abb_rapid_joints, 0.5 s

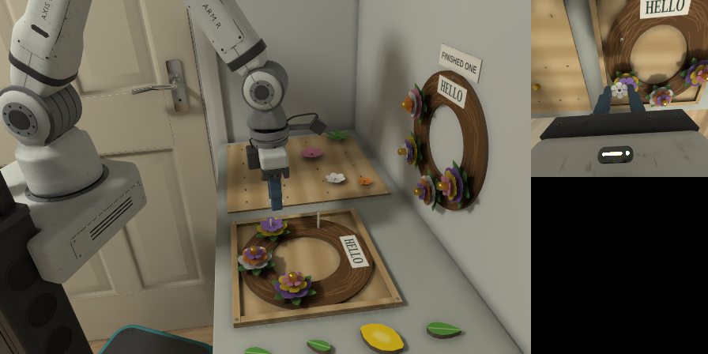R joints 80 28 122 0 29 -16, 133 -434 80, 0 -1 -100, -90 -44 1, 29. Torso joints 526. Base. Camera -473 -663 499, 81 33 -50, 33 -94 -8
MoveAbsJ [80.4,28.2,122.0,-0.4,29.4,-15.9], vmax, fine, tool0;
g_MoveTo 29.0;
Set_torso [525.7];
Set_base [0.0,0.0,0.0];

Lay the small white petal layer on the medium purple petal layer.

MoveAbsJ [81.3,28.2,122.0,-0.4,29.4,-15.8], vmax, fine, tool0;
g_MoveTo 28.2;
Set_base [0.1,0.0,0.0];
